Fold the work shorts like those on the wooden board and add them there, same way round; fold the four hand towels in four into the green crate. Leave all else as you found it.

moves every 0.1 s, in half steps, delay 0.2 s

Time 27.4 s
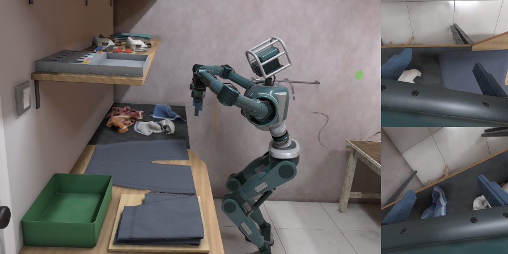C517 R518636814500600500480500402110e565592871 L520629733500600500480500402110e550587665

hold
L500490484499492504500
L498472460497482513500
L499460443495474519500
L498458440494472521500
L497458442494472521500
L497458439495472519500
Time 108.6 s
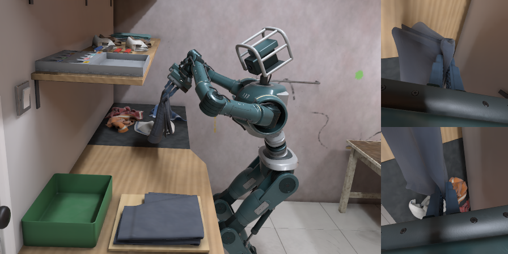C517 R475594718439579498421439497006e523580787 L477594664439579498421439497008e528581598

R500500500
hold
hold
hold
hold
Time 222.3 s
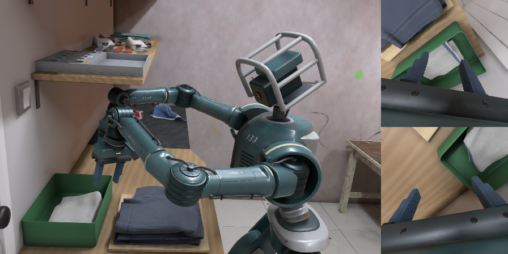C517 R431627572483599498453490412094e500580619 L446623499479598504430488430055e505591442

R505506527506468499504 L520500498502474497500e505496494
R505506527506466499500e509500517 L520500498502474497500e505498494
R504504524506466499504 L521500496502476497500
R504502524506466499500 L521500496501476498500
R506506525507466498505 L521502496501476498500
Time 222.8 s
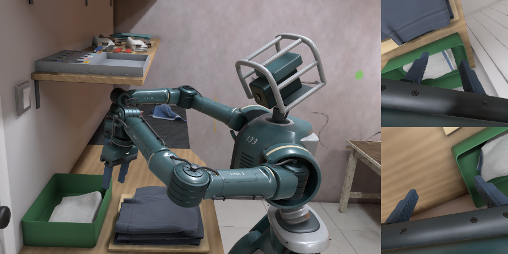C517 R433629579485599498484496401102e502582624 L452623498481598502448491415055e506590440

R505506527507468501500 L520500498502476497500
R504506524506470499500 L520500498502478497500
R503504515503480500500 L511500499501486498500
hold
hold
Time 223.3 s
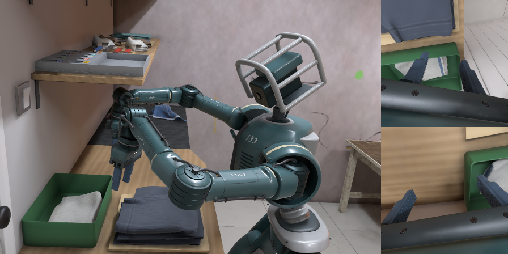C517 R434630586486599499515501401110e504582628 L457623497482598499469494405055e507591438

hold
hold
R500500500500500500460
R500500500500500500460
R500500500500500500460
R500500500500500500460
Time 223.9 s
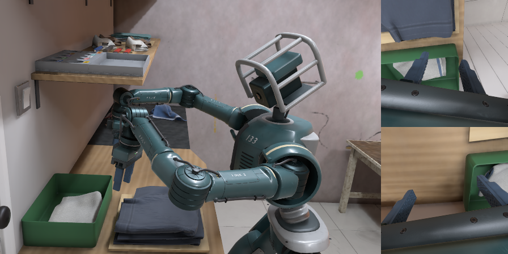C517 R434631586486599499518502402110e504582629 L458623497483598499471494405055e507591438

R500500500500500500460
R500500500500500500460
hold
hold
hold
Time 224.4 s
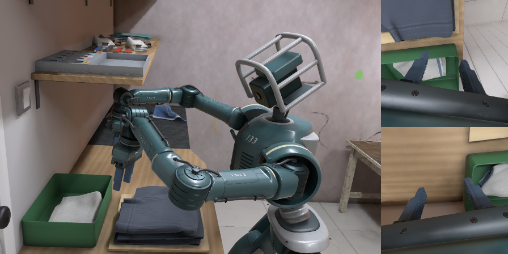C517 R434631586486599499518502402065e504582629 L458623497483598499471494405055e507591438

hold
hold
hold
B500501504
B499503516
B498506532
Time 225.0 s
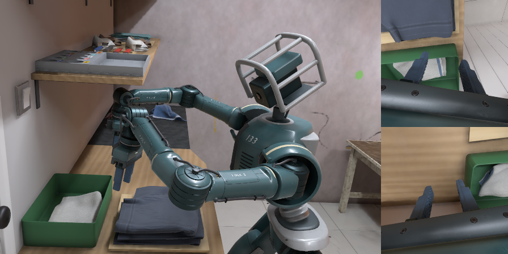C517 R434631586486599499518502402043e504582629 L458623497483598499471494405055e507591438

R501498496 B497510548
B497512559
B496513565
B496513567
B496513564
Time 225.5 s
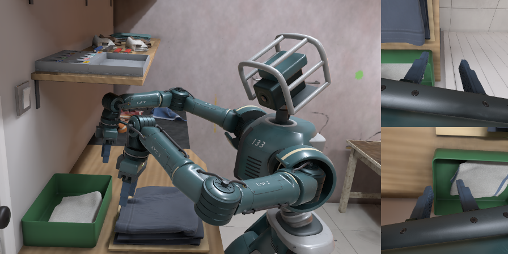C517 R429630557486599497534502406043e493582613 L467623473483598496486494401055e522591424

B497511557
B497509545
B498506530
B499502513
hold
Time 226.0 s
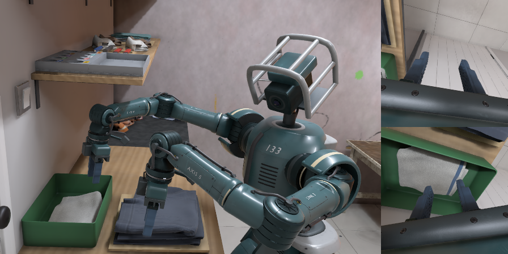C517 R430630518487599494553502415043e480582584 L485623444484598493507494400055e551591407

hold
hold
hold
hold
hold
